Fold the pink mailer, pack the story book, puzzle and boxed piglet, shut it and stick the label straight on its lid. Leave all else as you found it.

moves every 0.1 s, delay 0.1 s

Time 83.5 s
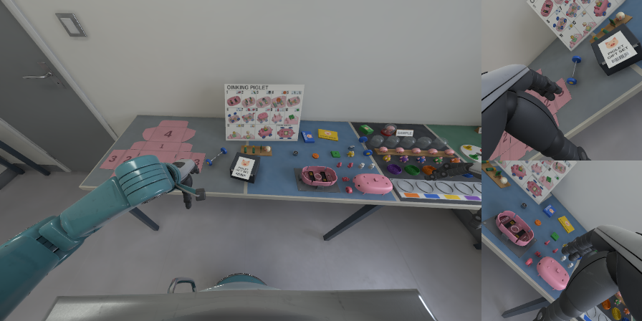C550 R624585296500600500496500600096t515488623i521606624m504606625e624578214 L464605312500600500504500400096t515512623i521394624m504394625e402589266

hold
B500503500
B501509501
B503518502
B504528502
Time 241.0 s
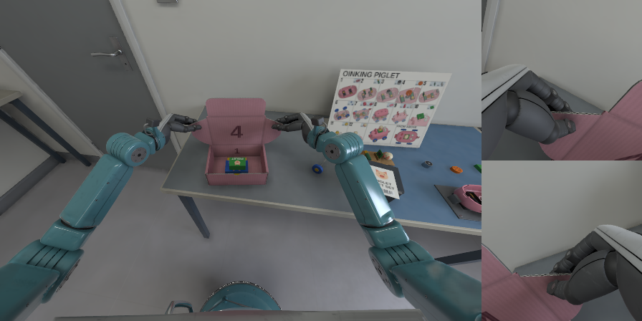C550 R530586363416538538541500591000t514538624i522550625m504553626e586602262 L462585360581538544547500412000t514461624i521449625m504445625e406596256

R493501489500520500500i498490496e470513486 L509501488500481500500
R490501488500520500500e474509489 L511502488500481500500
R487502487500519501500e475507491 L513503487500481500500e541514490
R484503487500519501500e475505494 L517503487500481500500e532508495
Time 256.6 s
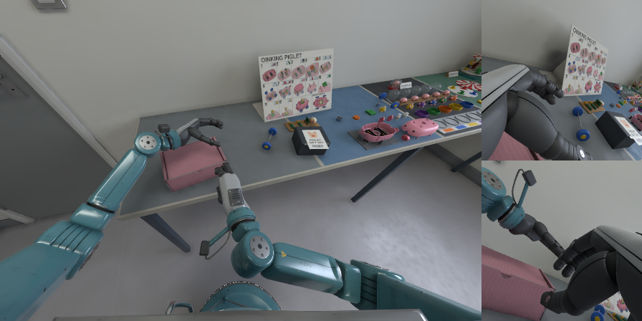C550 R485601314462564566499428569035t516522624i521571625m504572626e573608254 L480592358596529500500501400085t515503625i521403625m504403625e411593266

hold
hold
R521501506502502499500t500499500i500501500m500501500 L492495496504505507500i500501500m501502500
R542502512504504497500t500497500i500503500m500503500 L483490492509510514500t500495500i500507500m501507500
R551503515505504497500e545488497 L476491489511512517500t500489500i500512500m500512500
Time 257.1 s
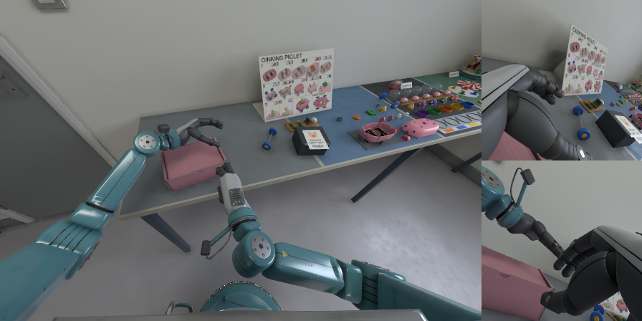C550 R488601315463564567499427569035t516522624i521572625m504572626e576608253 L479591357595532498497503400085t515503625i521403625m504403625e410592266

R551503515505504497500e544485498 L473495486511513517500i500512500m500512500
R551502515505505497500e542484496 L471497485511513517500t500491499i500512500m500512500
R550503514505505497500e539482493 L472497485511512517500t500491500i500512500m500512500
R550503515505505497500e537480492 L472498485510512517500t500490500i500511500m500511500
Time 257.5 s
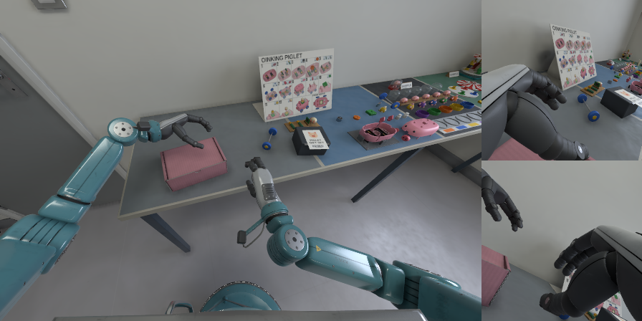C550 R510602322470560574500423563040t515519624i521574625m504575626e595602252 L467589351582556489477516404061t515493625i521417625m504417625e401585267

R550502515505504496500e535479492 L472498485510513516500t500489500i500505500m500505500
R550503515505504496500e533478491 L472498485511513516500t500501500m500500501
R551503515505505497500e530477491 L473498485511512517500t501497500i500504500m500502500
R551503515505505497500e527476492 L473498484511512517500t500499500i500501500m500502500
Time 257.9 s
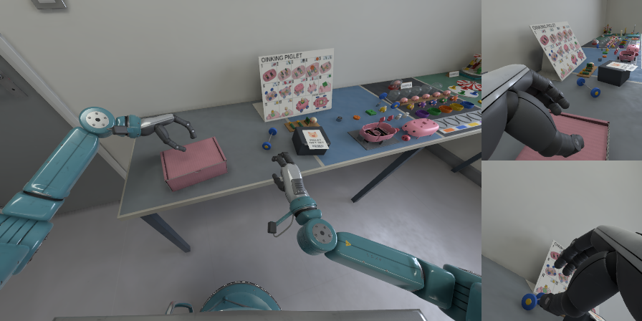C550 R534603330478555580500418557040t515519624i521574625m504575626e613591248 L453589343561578487453522415043t515484625i521426625m504425626e391578264

R550503515505505497500e524477493 L472499484510512517500t500495500
R550503515504505497500 L472498484510512517500t500496499i500502499m500502499
R550503515504505497500 L473498484510512517500t501491499i500505499m500503499
R550504515505505497500 L473499484510513517500t500499500i500499500m499500500
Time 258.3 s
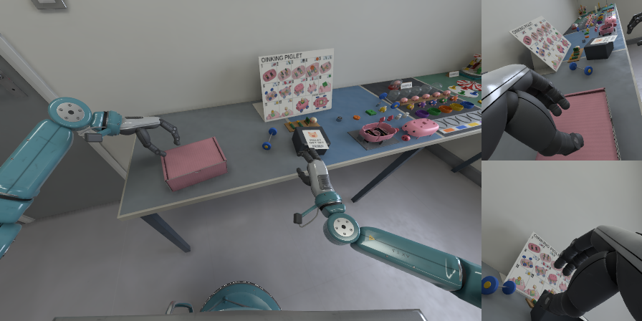C550 R556604337486550585500414551040t515519624i521574625m504575626e623581245 L440589336537593491434519428035t515479624i521429625m504428625e384572260

R547505518506505496500 L473500484510513517500m500499501
R537511526505505496500 L473500483511512517500
R525516531505505497500 L473500483511512516500
R512512522503503498500 L473500483510512516500
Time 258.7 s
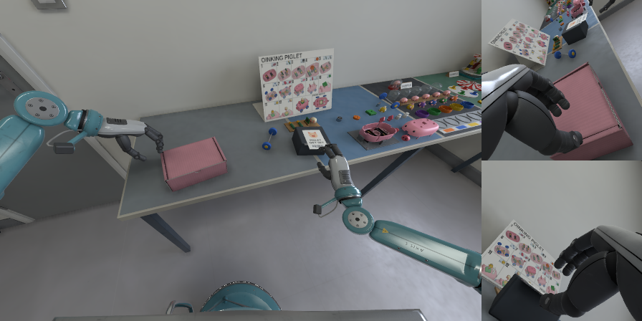C550 R574607347494544590499410544040t515519624i521574625m504575626e622581247 L428589330511599502418510444036t515479624i521428625m504428626e378566253

R504505508 L474500484509512516500
L484500490506507510500
L495500496
hold
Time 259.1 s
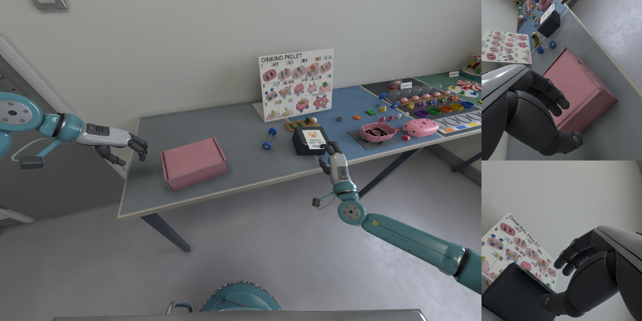C550 R576609351496542591498409542040t515519624i521574625m504575626e621582248 L419589325494599513410500456036t515479624i521428625m504428626e374562248

hold
R500502511t500504500i500498500m500497500e496502509 L500500500500500500500
R500505522t500506500i500495500m500494500e491506515
R499504527e488508517
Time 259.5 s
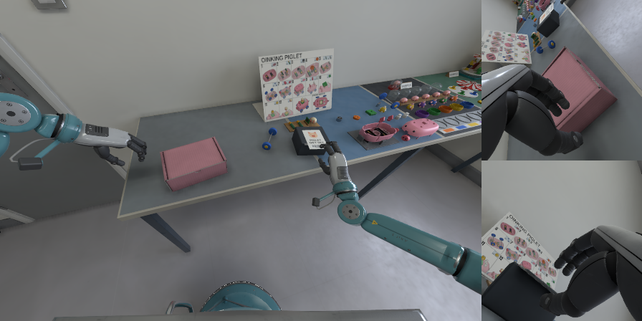C550 R576610355497542591498409542038t515521625i521573625m504573626e619583251 L419589324494599513410500456036t515479624i521428625m504428626e374562248

R499502525t500505500i500495500m500494500e489506515
R500500516t500504500i500495500m500494500
Rt500504500i500495500m500494500
Rt500504500i500495500m500494500
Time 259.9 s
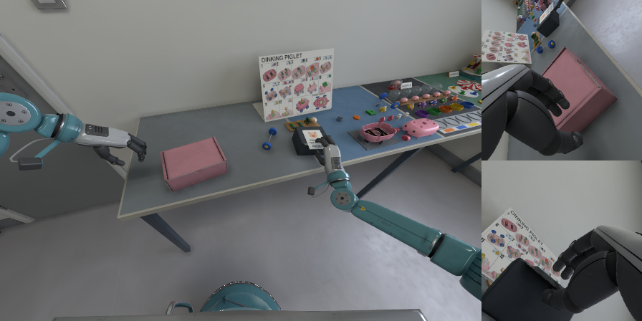C550 R575611363497542590498409542025t516527625i521567625m504566626e616585255 L419589324494599512410500456036t515479624i521428625m504428626e374562247

Rt499505500i500495500m500494500
Ri500495500m500494500
Rt500505500i500495500m500494500
Rt500505500i500495500m500494500
